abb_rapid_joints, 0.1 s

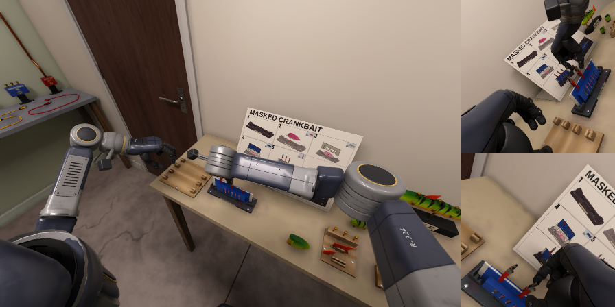R joints -9 83 -90 75 44 -89 93, 509 123 119, 3 1 -100, 99 -13 3, 8, tips 15 30 124, 16 63 126, 6 43 74, -10 41 66, -22 39 59. L joints 77 54 -53 83 96 -86 -56, 483 362 163, 21 -26 -94, -61 72 -34, 30, tips 15 -24 124, 24 -69 125, 6 -70 125, -10 -40 66, -21 -39 60. Torso joints 587. Base. Camera 114 24 614, 71 19 -68, 26 -97 0
T_ROB_R: MoveAbsJ [-9.1,82.7,-89.5,75.3,44.2,-89.2,92.9], vmax, fine, tool0;
T_ROB_R: g_MoveTo 7.8;
T_ROB_R: Set_thumb [15.1,30.2,124.1];
T_ROB_R: Set_index [15.6,62.8,125.6];
T_ROB_R: Set_middle [6.4,43.2,74.1];
T_ROB_R: Set_ring [-9.8,40.6,65.9];
T_ROB_R: Set_little [-21.8,39.3,58.5];
T_ROB_L: MoveAbsJ [76.9,54.4,-52.9,83.3,95.6,-85.6,-56.3], vmax, fine, tool0;
T_ROB_L: g_MoveTo 30.0;
T_ROB_L: Set_thumb [14.9,-24.3,124.0];
T_ROB_L: Set_index [23.8,-68.9,125.2];
T_ROB_L: Set_middle [6.2,-69.6,125.1];
T_ROB_L: Set_ring [-9.8,-40.1,66.0];
T_ROB_L: Set_little [-21.4,-39.0,59.5];
Set_torso [586.7];
Set_base [0.0,0.0,0.0];

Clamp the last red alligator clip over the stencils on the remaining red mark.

T_ROB_R: MoveAbsJ [-9.1,82.8,-89.5,75.4,44.3,-89.4,92.8], vmax, fine, tool0;
T_ROB_R: g_MoveTo 7.9;
T_ROB_R: Set_thumb [15.3,30.2,124.4];
T_ROB_R: Set_index [16.0,62.0,125.1];
T_ROB_R: Set_middle [6.2,43.3,74.0];
T_ROB_R: Set_ring [-9.8,40.6,66.0];
T_ROB_R: Set_little [-21.7,39.4,59.1];
T_ROB_L: Set_thumb [14.9,-24.5,124.0];
T_ROB_L: Set_index [23.8,-68.8,125.2];
T_ROB_L: Set_middle [6.2,-70.0,124.9];
T_ROB_L: Set_ring [-9.9,-40.1,66.0];
T_ROB_L: Set_little [-20.9,-38.8,59.2];
